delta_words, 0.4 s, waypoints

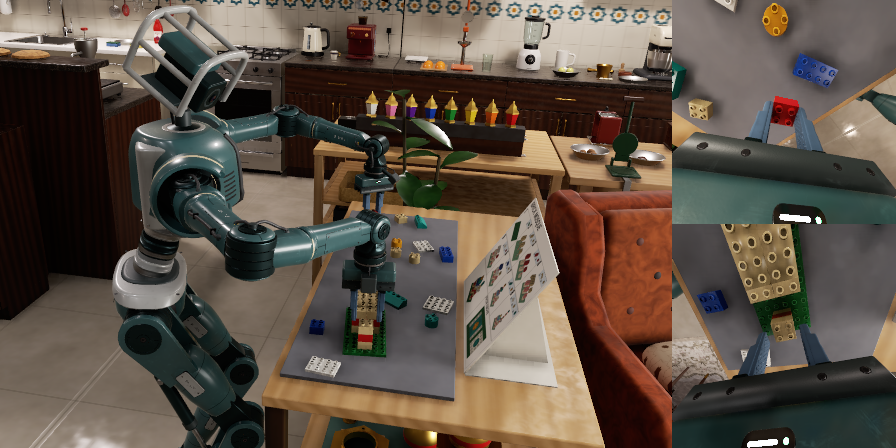R 90 715 1181, 0 100 0, 100 0 -6, 43. L 135 720 1790, -1 100 0, -90 -1 -44, 30. Base. Camera 811, 1 39 92, 100 -3 0

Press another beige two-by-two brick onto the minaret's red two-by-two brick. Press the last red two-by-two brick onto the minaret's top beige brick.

R left 1 up 14 away 1 tipaway 0 L right 0 close 10 B500500500
